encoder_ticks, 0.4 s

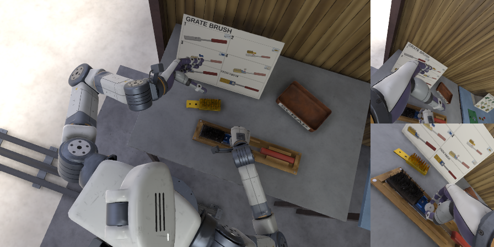R joints 12 37 -41 116 19 -65 26, 454 -138 50, 0 -1 -100, 92 40 0, 11, tips 16 28 124, 15 65 125, 7 44 66, -9 40 58, -21 39 53. L joints 53 37 -38 144 34 -94 139, 477 61 451, 44 -83 -35, -80 -54 27, 96, tips 15 12 123, 21 -106 124, 4 -106 125, -13 -107 122, -28 -104 102. Torso joints 838. Base. Camera 121 -81 1300, 22 12 -97, 50 -86 1
2180,2469,1584,3370,2269,1311,2347,11,16,28,124,15,65,125,7,44,66,-9,40,58,-21,39,53,2653,2464,1612,3684,2437,976,3625,96,15,12,123,21,-106,124,4,-106,125,-13,-107,122,-28,-104,102,838,0,0,2048

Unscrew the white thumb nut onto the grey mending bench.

2418,2585,1392,3224,2859,1453,1671,0,16,42,120,17,51,121,7,45,62,-10,42,56,-21,40,52,2653,2464,1613,3683,2437,977,3624,96,15,12,123,21,-106,124,4,-106,125,-13,-107,122,-28,-104,102,838,0,0,2048
